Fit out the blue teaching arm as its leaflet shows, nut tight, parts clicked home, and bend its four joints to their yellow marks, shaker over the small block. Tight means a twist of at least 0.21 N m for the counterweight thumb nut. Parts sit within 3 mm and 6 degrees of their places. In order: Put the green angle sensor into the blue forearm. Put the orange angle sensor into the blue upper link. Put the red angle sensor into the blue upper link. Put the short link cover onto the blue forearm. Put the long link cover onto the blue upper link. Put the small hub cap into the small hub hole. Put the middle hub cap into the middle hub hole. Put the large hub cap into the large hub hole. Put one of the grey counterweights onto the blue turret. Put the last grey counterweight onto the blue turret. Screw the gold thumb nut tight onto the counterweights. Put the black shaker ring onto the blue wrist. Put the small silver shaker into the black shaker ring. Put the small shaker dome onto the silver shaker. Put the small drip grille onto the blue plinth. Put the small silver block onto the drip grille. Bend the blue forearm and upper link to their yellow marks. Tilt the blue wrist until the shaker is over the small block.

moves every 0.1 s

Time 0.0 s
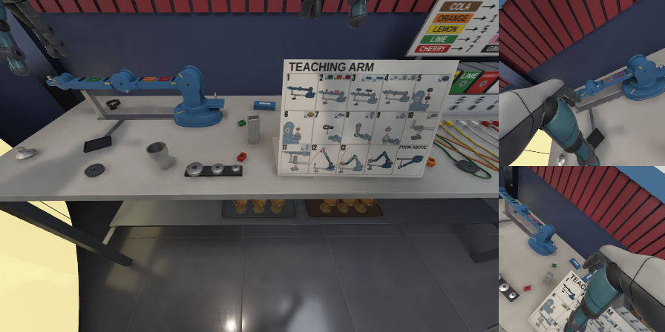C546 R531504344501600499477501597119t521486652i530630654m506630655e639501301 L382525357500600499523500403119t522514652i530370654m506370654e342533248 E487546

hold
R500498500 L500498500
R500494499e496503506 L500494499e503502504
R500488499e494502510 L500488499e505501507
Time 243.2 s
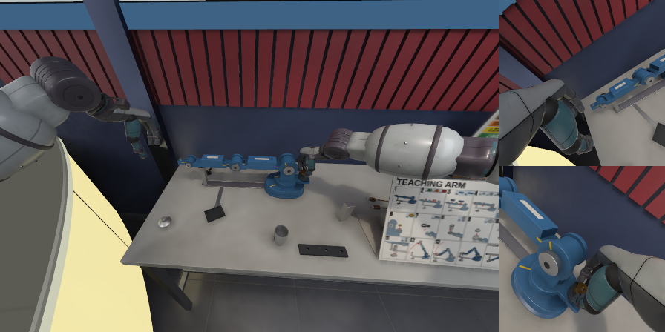C538 R563629399500600503480497598024t521536653i530581654m506580654e642541290 L411577372501600500495500400058t522482653i530403655m506403655e336563266 E503539

R500500501500526501500t501510498i500495499
R499500501500531501500t501510498i500495499
R499500501500531501500t502510497i499494498m500497499e487504515
R499500501500531500500t502512497i499493498
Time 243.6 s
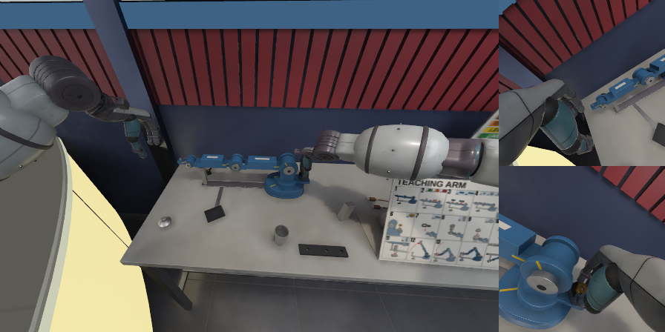C538 R563628399499600503521498598021t521538652i530579654m506579653e639542293 L411577372500600500495500400058t522482653i530403655m506403655e336563266 E503539

R499500502500529500500t502509498i500495499m500498500
R499500501500515499500t500503500i500498500m500499500
R500500500500499499500t501500500i500501500m500501500
R500500500500484499500t501500500e507495492
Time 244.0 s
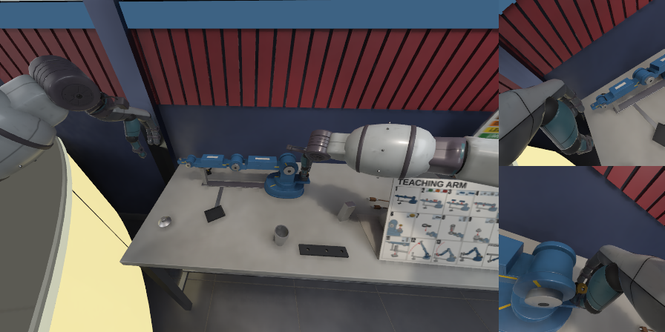C538 R563628399499600503535498594023t520536653i530580654m505579654e636543297 L411577372501600500494500400058t522482653i530403655m506403655e337563266 E503539

R501500500500474499500t501500500i500501500m500502500
R501499500500470499500m500501500
R502501499500469499500e513496486
R502500500500469500500t499501499
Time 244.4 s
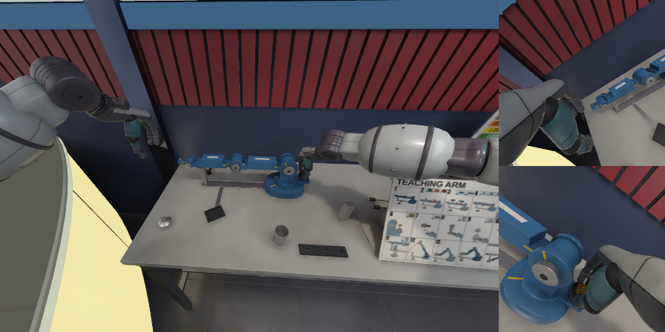C538 R563628399501600502494498600025t521535653i530581654m505581654e641541292 L411577372501600500494500400058t522482653i530403655m506403655e336563266 E503539

R502500500500471500500i500499500m500500501
R501499500500485501500t500501500i500501500m500501501
R501499500500501501500t501506499i500497499m500499500
R500500500500516501500t501512498i500494499m501497499e497501503
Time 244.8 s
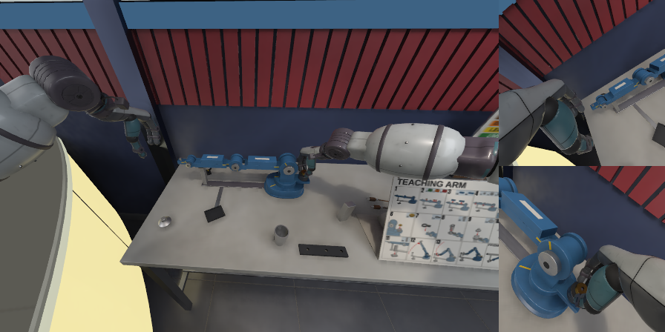C538 R563628399500600502480498598023t521537653i530581654m505581654e643541289 L411577372501600500494500400058t522482653i530403655m506403655e336563266 E503539

R499500501500526501500t501508498i500496499m501499499
R499500502500531501500t501505499
R499501501500531501500t502507499i499496499e487505515
R499500501500531500500t502508498i499495499m500499500
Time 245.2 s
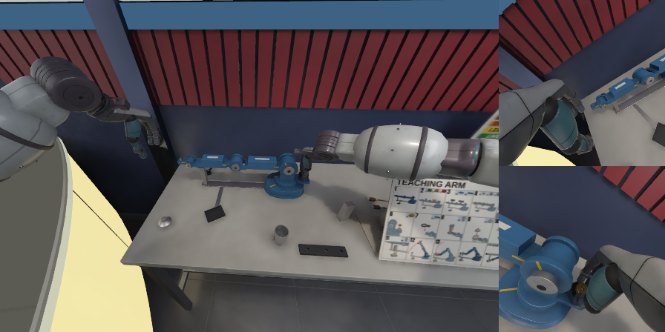C538 R563629399498600502522498598022t521538653i530580654m506580654e639543293 L411577372500600500494500400058t522482653i530403655m506403655e336563266 E503539

R499500502500529500500t502510498m500498500
R499500502500519499500t502511497i500493498
R500500501500508499500t503512497i500493498m500497499
hold
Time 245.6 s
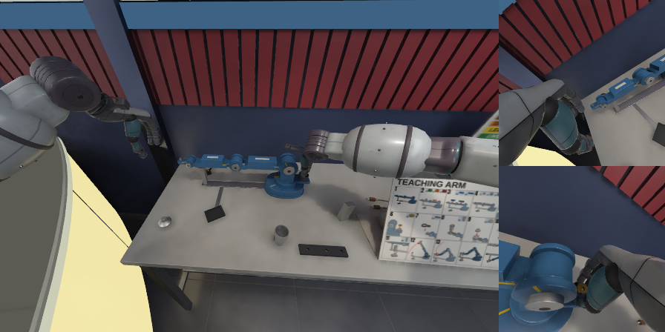C538 R563629399499600503543498590021t520538653i530579654m506580654e635544298 L411577372501600500494500400058t522482653i530403655m506403655e337563266 E503539

Rt503514497i499492498m500496499
Rt502510498i500494499m500498500
R500500500500496499500t501503500i500498500m500499500
R501500500500491499500t500500499i500501500m500501500e505496495
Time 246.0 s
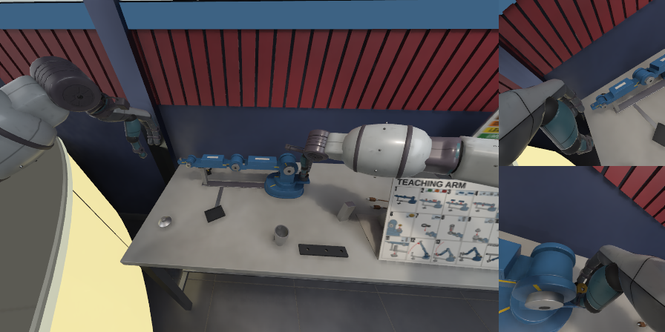C538 R563629399500600503540498592022t521537653i530580655m506579654e635544298 L411577372501600500494500400058t522482653i530403655m506403655e337563266 E503539

R501501500500482500500t500499500
R501501500500474500500i500501500m500502500
R502501499500470500500i500501500e515495484
R502500499501469500500
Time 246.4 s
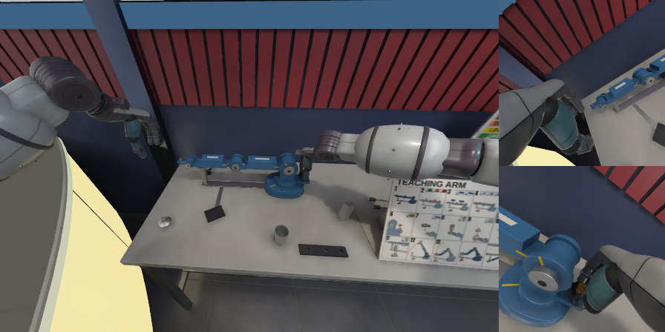C538 R563629399500600502505498600026t521535653i530581655m506581654e639542293 L411577372501600500494500400058t522482653i530403655m506403655e336563266 E503539

R501499500501469500500
R501500500500471500500t501501500i500499500m500499500
R501499501500485500500t501502500i500499500m500501500e503494496
R501499501500501501500t501507498i500497499m500499499
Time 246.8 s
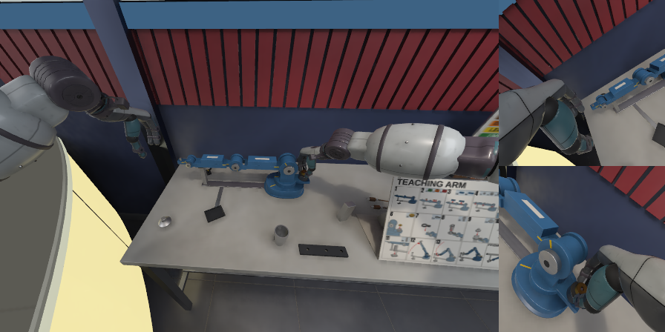C538 R563628399500600503476497597026t522535654i530581655m506581654e642540289 L411577372501600500494500400058t522482653i530403655m506403655e336563266 E503539

R499500500500516501500t501513497i500494498m500497499
R499501500500526501500t501512497
R499500501500531501500i499494499e490505512
R499500502500531501500t502512497i499493498
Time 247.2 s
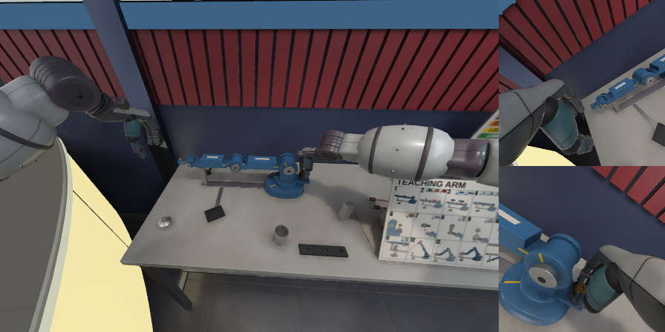C538 R563629399499600503511498599021t520538653i530580654m506579653e641542292 L411577372500600500494500400058t522482653i530403655m506403655e336563266 E503539

R499500502500531500500t503513497i499492498m500498500
R500500501500529500500t502510498i500494499m500499500e483502518
R500500501500515499500t501503499i500498500
R500500501500499499500t500499500i500501500m500501500
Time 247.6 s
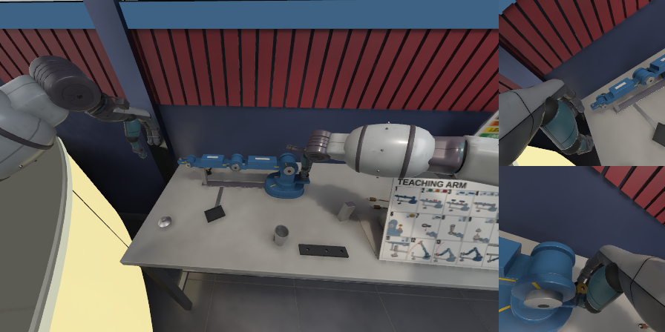C538 R563628399499600503539498592022t520536653i530580654m506579654e636543297 L411577372501600500494500400058t522482653i530403655m506403655e337563266 E503539

R500500500500484499500
R501500500500475499500t501500500i500502500m500502500
R502500500500470499500e514495484
R502500500500469499500
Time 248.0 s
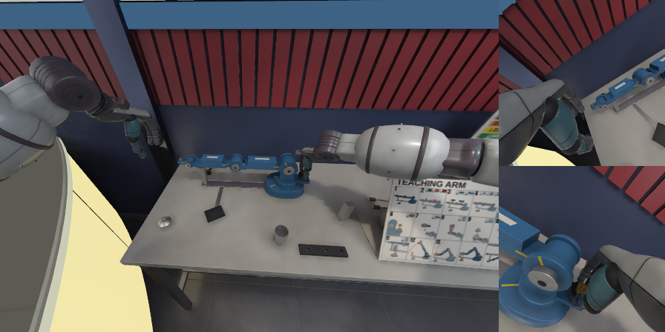C538 R563629399500600502505497600026t521535653i530582654m506581654e639542293 L411577372501600500494500400058t522482653i530403655m506403655e336563266 E503539

R501499500500469500500m500499500
R501501499500471500500t501501500i500499500m500500501e508494491
R501500500501485501500m500501501
R501499501501501501500t501505499i500498500m500501500
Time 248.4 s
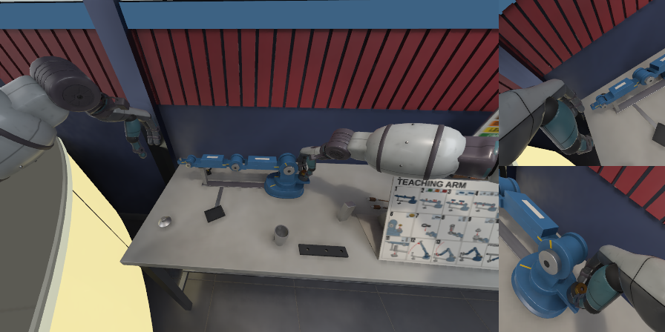C538 R563629399500600503476497597026t522535654i530581654m506581655e643540289 L411577372501600500494500400058t522482653i530403655m506403655e336563266 E503539

R500500500500516501500t500510498i500496499m500498499
R499500500499526501500t500509498m500498499e493504508
R499500501500530501500t501509498i500496499
R499500502500531501500t502509498i499495499m500499500
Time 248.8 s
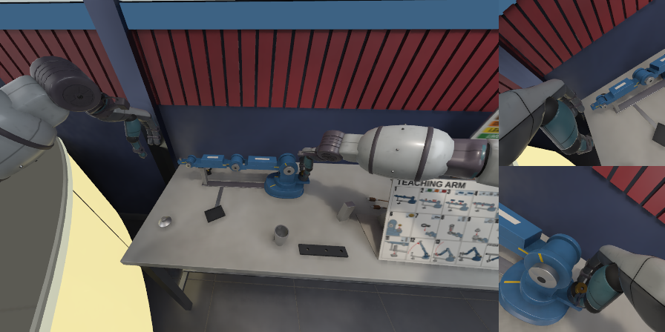C538 R563629399499600503511497599022t520537653i530580654m506580654e641542292 L411577372501600500494500400058t522482653i530403655m506403655e337563266 E503539

R499500502500531500500t503511497i499494498e484503518
R499499502500529500500t502509498i500495499
Rt501503500i500499500
R500499501500499499500t500499500i500501500m500501500
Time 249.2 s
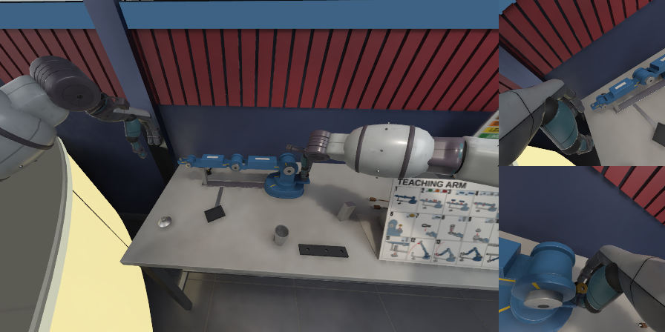C538 R563629399499600503540498592023t520536653i530580654m506579654e636543297 L411577372501600500494500400058t522482653i530403655m506403655e337563266 E503539

R500500500500483499500
R501500500500474499500t501500500i500502500m500502500e512494487
R502500500500470499500
R502499500500469499500
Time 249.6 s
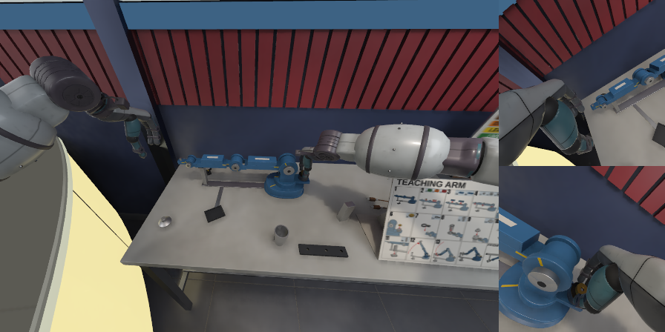C538 R563629399500600503505497600027t521535654i530582654m506581654e639542293 L411577372501600500494500400058t522482653i530403655m506403655e336563266 E503539

R501501499500469500500i500499500m500499500e511494487
R501500500501471500500t501502499i500499500
R501499501501485501500i500496500m500497500
R501500500500501501500t501506499i500499500m500501500
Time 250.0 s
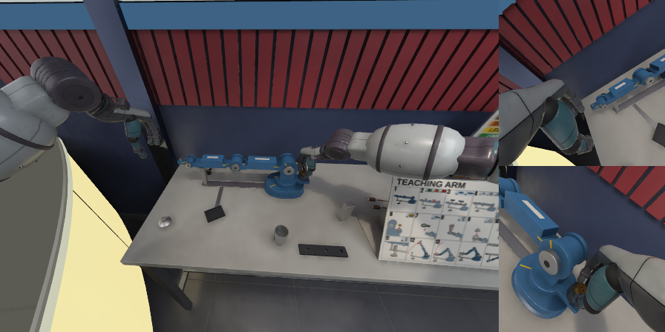C538 R563629399500600503476497597024t522535653i530580654m506580654e642540290 L411577372501600500494500400058t522482653i530403655m506403655e336563266 E503539

R500500500499517501500t500511498i500497499m500499500
R499500500499526501500t500509498e493504509
R499500501500530501500t501508498i500496499m500499500
R499500502500531500500t502509498i500495499
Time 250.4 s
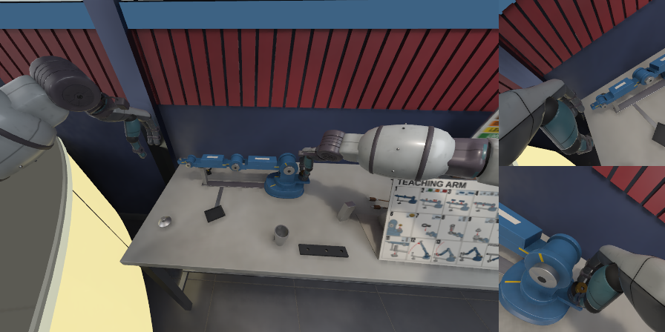C538 R563628399499600502511498599022t521538653i530581654m506580654e641541292 L411577372501600500495500400058t522482653i530403655m506403655e337563266 E503539

R499499502500531500500t502510497i499494498m500499499e483503518
R500500502500529500500t502512497i499493498m500498499
R500499502500519500500t503513497
R500499501500508499500
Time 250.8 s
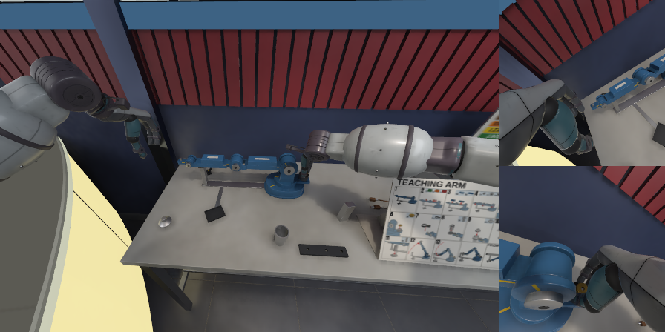C538 R563629399499600502543498590021t521538653i530580654m506579653e636544298 L411577372501600500494500400058t522482653i530403655m506403655e337563266 E503539

R500499501
hold
Rt502510498i500495499
R501499501500496500500t501503499i500498500m500499500
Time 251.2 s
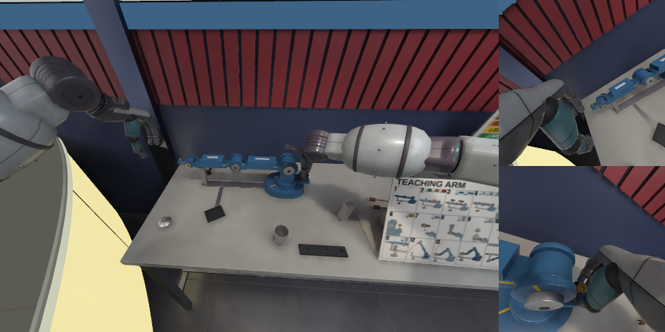C538 R563629399499600503543498590021t521538653i530580654m506579654e635544298 L411577372501600500494500400058t522482653i530403655m506403655e336563266 E503539

R501499502500491499500t500499500i500501500m500501500
R501499501500482499500e509495491
R501500500500474499500i500501500m500502500
R502500500501470500500t500501500i500501500
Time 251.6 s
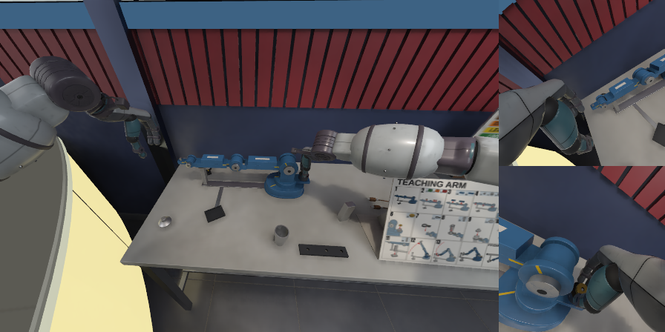C538 R563629399500600502516498599025t522535654i530581654m506581654e638542295 L411577372501600500494500400058t522482653i530403655m506403655e337563266 E503539

R502500500501469500500i500501500e514495484
R502500500500469500500t499501499i500500499
R501499500500471500500t500502500i500500501m500500501
R501500501500485501500i500498501m500497501
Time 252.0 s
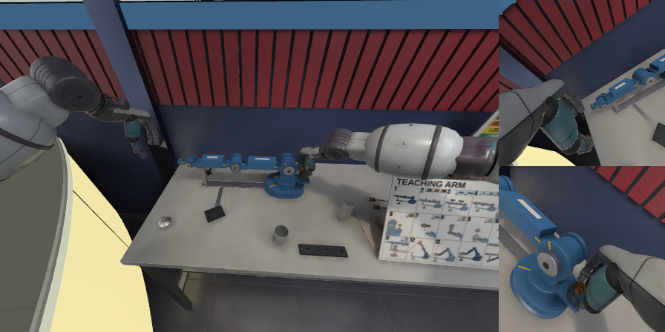C538 R563629399500600503476497597026t522535654i530582655m506581654e642540290 L411577372501600500494500400058t522482653i530403655m506403655e336563266 E503539

R500500501500501501500t500501500i500497501
R500500500500516501500t500505499i500499500m500500499e497501504
R499500500500526501500t500510497i500497498m500500499
R499500501500530501500t501512497i500495498m500499499
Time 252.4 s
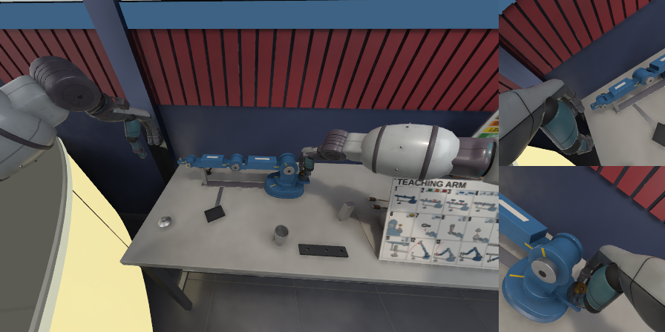C538 R563629399499600502501498600022t520537653i530580654m506579654e642541291 L411577372501600500494500400058t522482653i530403655m506403655e336563266 E503539

R499500502500531500500e486504515
R499499502500531500500t503512497i500493498
R499499502500529500500t502510498i500495499
R499500502500515499500t501503500i500498500
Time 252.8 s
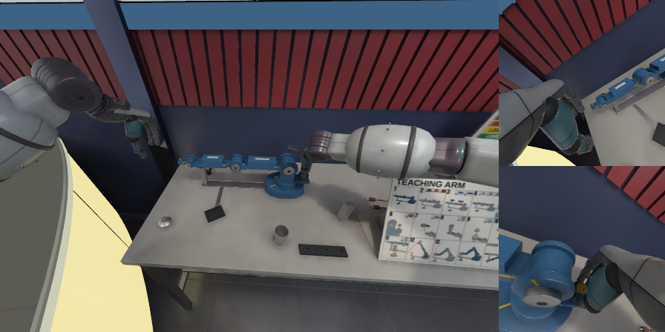C538 R563629399499600503540498591022t520537653i530580654m506579654e636544297 L411577372500600500494500400058t522482653i530403655m506403655e337563266 E503539

R500499502500499499500t500499500i500501500m500501500
R500499501500483499500e508494492
R501500500500474499500t501500499i500502500m500502500
R501500499501469499500
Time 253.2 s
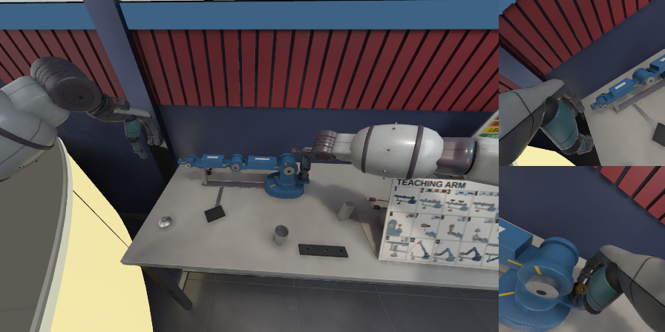C538 R563629399500600502516498599026t521534653i530581654m506580654e638542295 L411577372501600500494500400058t522482653i530403655m506403655e337563266 E503539

R501500499501469499500e514495485
R501499500500469500500i500499500
R501499500500471500500t501500500i499499500m500500501
Ri499501500m500502501
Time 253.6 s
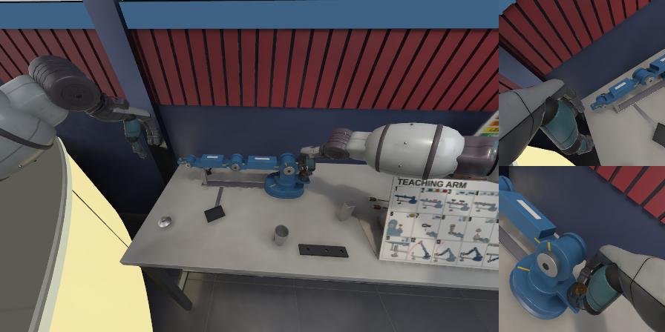C538 R563628399500600503476497597026t521534653i530581654m506581654e642540290 L411577372501600500494500400058t522482653i530403655m506403655e336563266 E503539

R501500500500501501500t501505499i500498499m501500500
R500501500500516501500t501510498i500495499m500498499e496502504
R499501501500526501500t500507498i500496499m500498499
R499500501500530501500t501506499
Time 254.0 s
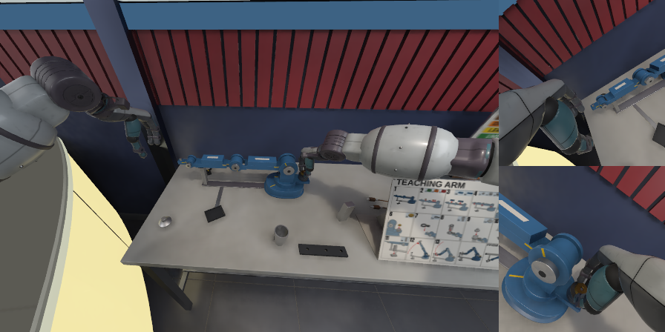C538 R563629399499600503501497600023t521536652i530580654m506580653e641541291 L411577372501600500494500400058t522482653i530403655m506403655e336563266 E503539

R499500502500531501500t502507499i500496499m500499500e486504516
R499500502500531500500t502509498i500495499
R499499502500528500500t502507498i500496499
Rt501503499i500499500
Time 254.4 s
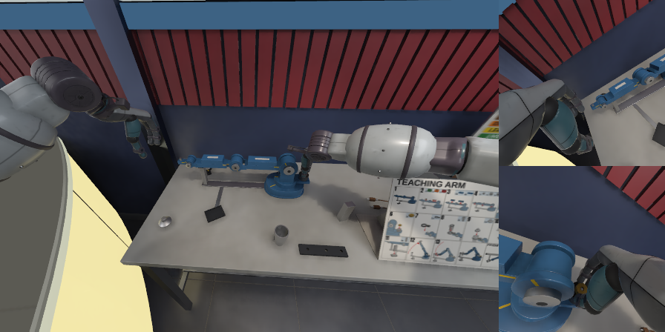C538 R563629399498600503540498592022t520536652i530579654m506579654e636543297 L411577372500600500494500400058t522482653i530403655m506403655e337563266 E503539

R500500501500499499500t501500500i500501500m500501500
R500500500500484498500e507495493
R501500500500474498500
R501500500500469499500t500501500
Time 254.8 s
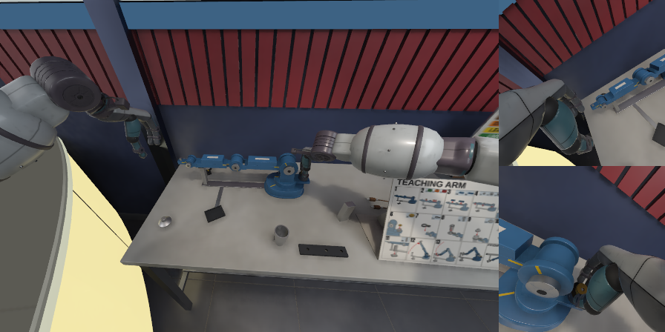C538 R563629399500600503516497599025t522535653i530580654m506580654e638542295 L411577372501600500494500400058t522482653i530403655m506403655e337563266 E503539

R502500500500468500500e514494484
R502500500500469500500t499502500
R502499500501471500500t500499500i500501501m500500501
R500499500501485500500t500501500m500501501
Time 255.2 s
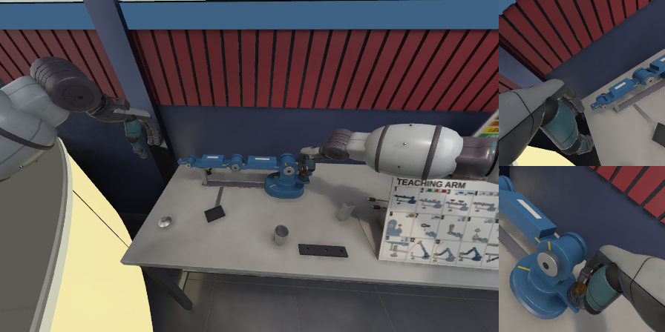C538 R563629399500600503476497597026t521534653i530581655m506580654e642540290 L411577372501600500494500400058t522482653i530403655m506403655e336563266 E503539

R500499501500501501500t501507499i499497499m500499500
R499500501500516501500t501512497i499493498m500497499e497501504
R499500501500525501500t501510498i500495499m500498499
R499500501500530501500t501510497i500495498
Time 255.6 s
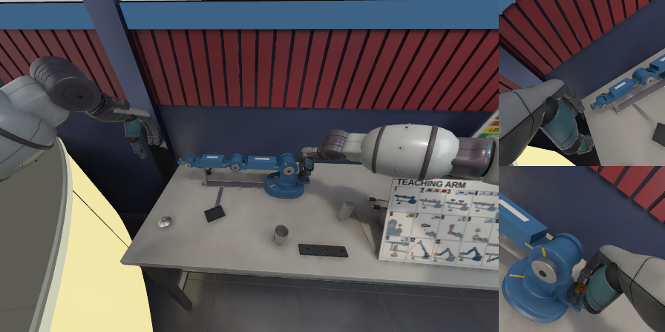C538 R563629399499600503500497600022t520537653i530580654m506579654e641541291 L411577372501600500494500400058t522482653i530403655m506403655e336563266 E503539

R499500502500531501500t502511497i500494498m500499499e487504515
R499500502500531500500t503512497m500498499
R499499502500529500500t503512497i500493498
R499499502500519499500
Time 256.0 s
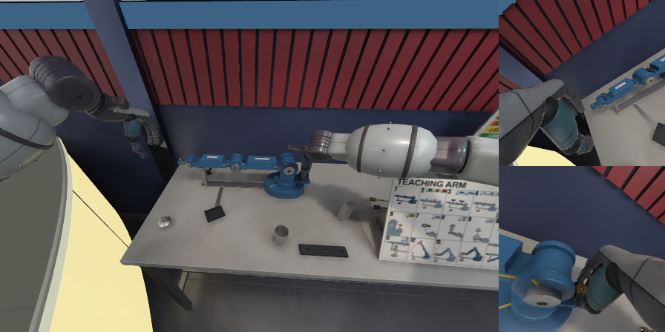C538 R563629399498600503541498591021t520537652i530579654m506578653e636543297 L411577372500600500495500400058t522482653i530403655m506403655e337563266 E503539

R500499501500508499500t504513497
R500499501i499494499
hold
Rt503509498i499495499
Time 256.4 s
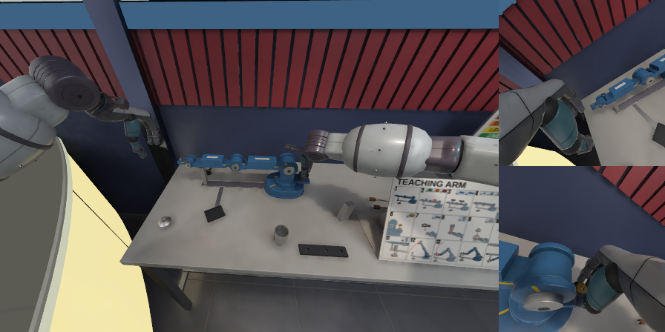C538 R563628399499600503543498590021t520537653i530580654m506578653e635543298 L411577372500600500494500400058t522482653i530403655m506403655e336563266 E503539

R500499502500496499500t501503499i500498499m500499500
R499499502500491499500t499500500i501500499m500501500e504495496
R500499501500482500500t500499500
R500499500500474500500i500501500
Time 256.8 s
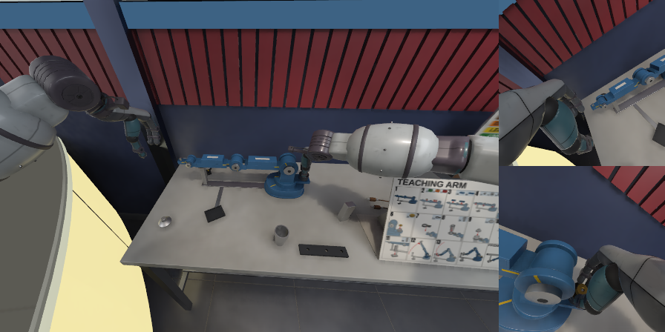C538 R563628399500600503527497596024t520534653i531580653m506579653e637542296 L411577372501600500494500400058t522482653i530403655m506403655e337563266 E503539

R501500499500470499500e515495484
R502500500500469499500
R502500500500468500500t499502499i500499500
R501499500500471500500t501500500i500502501m500501501e508493490
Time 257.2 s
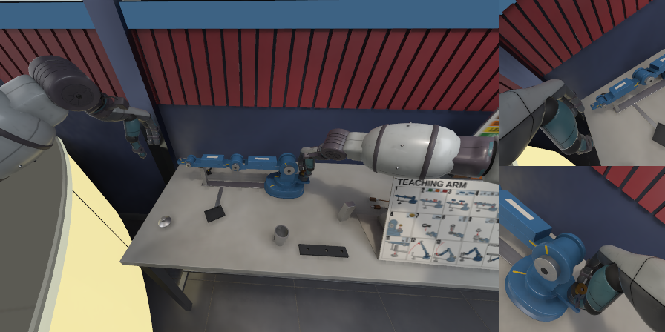C538 R563628399500600502483498599025t520535653i530580654m506579653e642540291 L411577372501600500494500400058t522482653i530403655m506403655e336563266 E503539

Ri500499501m500499501
R501499501500501501500i500502501m500502501
R500501501500516502500t500506499i500498499m501500500
R499500501500526501500t501511498i500495498m500498499
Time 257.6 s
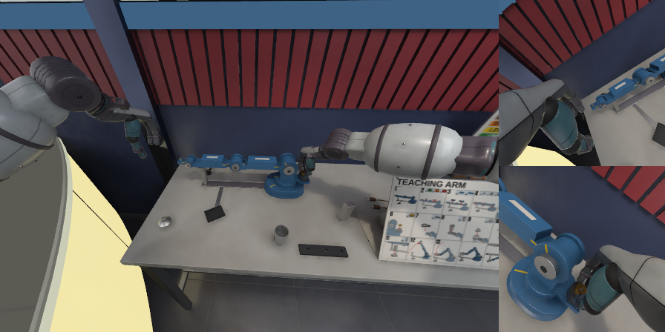C538 R563628399499600502489497599025t521535653i530580654m506580654e642540290 L411577372501600500494500400058t522482653i530403655m506403655e336563266 E503539

R499500500500530501500t501513497i499493498m500497499e490505512
R499499501500531500500t502512497m500497499
R499500502500531500500t502513497i499493498m500497499
R499500502500529500500t502509498i500494499e482502518
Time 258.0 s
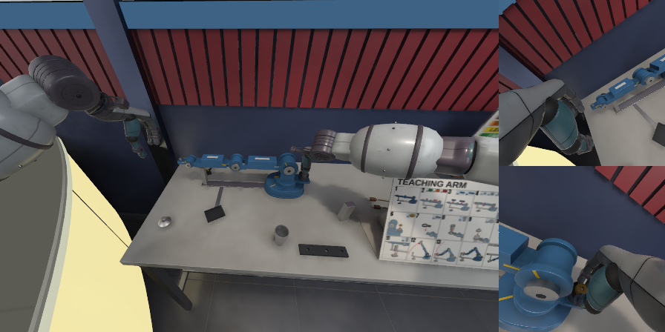C538 R563628399499600502532498595021t520537653i529579654m506578653e638542295 L411577372500600500495500400058t522482653i530403655m506403655e337563266 E503539

R499500502500515500500t501503500i500498500m500499500
R499499501500499499500t501500500i500501500m500501500
R500500500500484498500t501500500i500502500
R500500500500474498500m500501500
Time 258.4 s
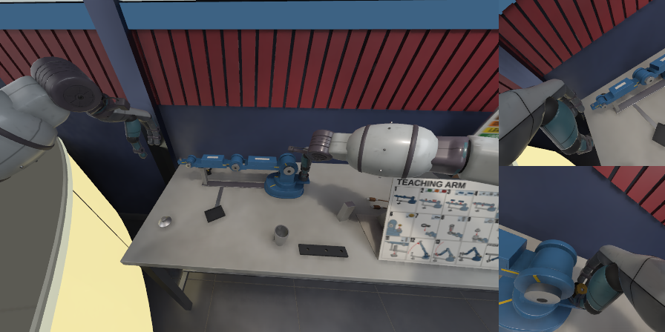C538 R563629399500600502527498596024t520535653i530581654m506579654e636542296 L411577372501600500494500400058t522482653i530403655m506403655e337563266 E503539

R501500500501469499500m500501500e515495484
R502500500501469500500
R502500500500469500500i500499500
R502500500500471500500t500501500i500500501m500500501e508493490
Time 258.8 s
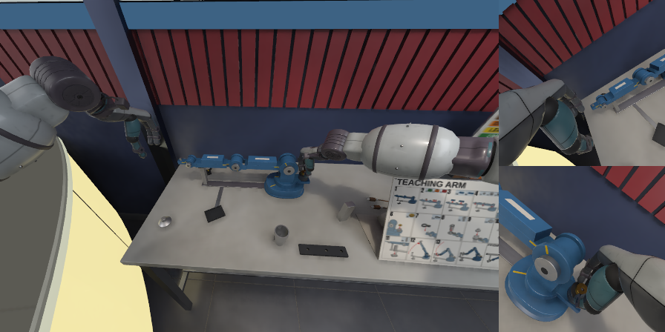C538 R563629399500600503483498599025t521535653i530580654m506580654e641540291 L411577372501600500494500400058t522482653i530403655m506403655e336563266 E503539

R501499501500485501500m500501501
R501500501500501501500t501506499i500499500m500499500
R499501500500516501500t501512497i500495498m500498499
R499500500500526501500t501514496i500493497m500497498
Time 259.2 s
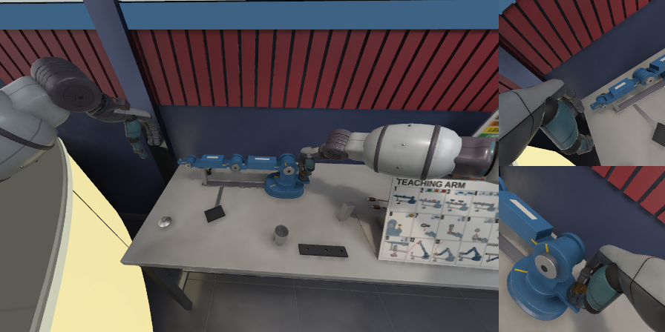C538 R563629399499600503489497599022t520537653i530580654m506579654e642540290 L411577372501600500494500400058t522482653i530403655m506403655e336563266 E503539

R499500501500531501500t502514497e490504512
R499499502500531501500t503513497i500492498m500497499
R498499502500531500500
R499499502500529500500t502510498i500495499m500498500e483502518
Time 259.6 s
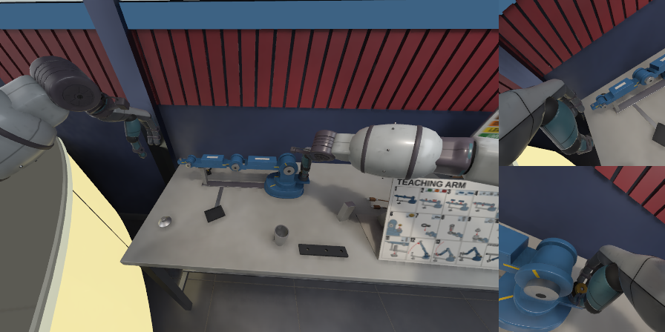C538 R563629399499600502532498595021t520537653i530579654m505578653e638542295 L411577372500600500494500400058t522482653i530403655m506403655e336563266 E503539

R499499502500515499500t501503500i500498500m500499500
R499499502500499499500t501500500i500501500m500501500
R500499501500484499500t501500500
R501500500500474499500t501500499
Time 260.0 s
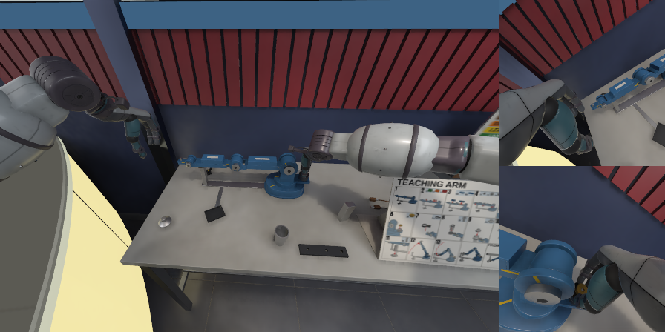C538 R563628399499600502527498596024t520535653i530580654m505579653e637542296 L411577372501600500494500400058t522482653i530403655m506403655e337563266 E503539

R501500499501469499500e514495485
R501500499501469499500m500501500
R501499500501469499500t499502500i500499500
R501499501500471500500t501499501i500501501m501500501
